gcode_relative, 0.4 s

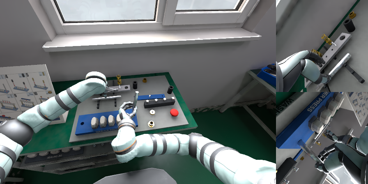R 434 -48 114, 68 -68 -28, 71 71 -2, 11, tips 13 27 104, 20 50 105, 5 51 105. L 575 96 71, 0 7 -100, -100 0 0, 35, tips 13 -16 105, 20 -63 106, 5 -63 105. Base. Head -9 41. Camera 150 -13 551, 64 -12 -76, -16 -99 2

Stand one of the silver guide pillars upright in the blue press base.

T1 G91 G1 X-11.4 Y12.2 Z-5.2 A-8.0 B-7.5 C0.8 S0.0
T2 G91 G1 X0.0 Y0.0 Z0.0 A0.0 B0.0 C0.0 S34.1
